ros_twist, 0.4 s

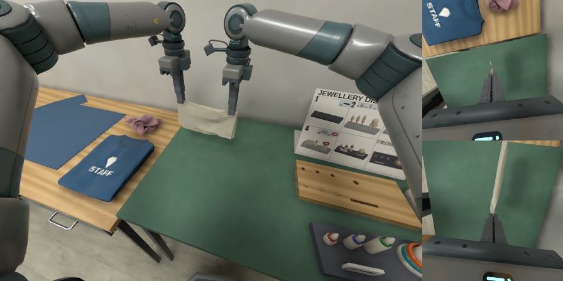R 635 -4 253, 0 0 -100, 97 -25 0, 2. L 692 198 254, 0 0 -100, 97 -24 0, 2. Base. Head 7 43. Camera 139 13 567, 72 8 -68, 12 -99 0

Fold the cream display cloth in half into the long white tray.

right_twist: {linear: {x: 0.000, y: -0.002, z: -0.001}, angular: {x: 0.00, y: 0.00, z: 0.00}}
right_gripper: {position: 0.003}
left_twist: {linear: {x: 0.000, y: -0.002, z: 0.000}, angular: {x: 0.00, y: 0.00, z: 0.00}}
left_gripper: {position: 0.003}
cmd_vel: {linear: {x: 0.008, y: -0.033}, angular: {z: -0.362}}
head: {pan: 0.00, tilt: 0.00}
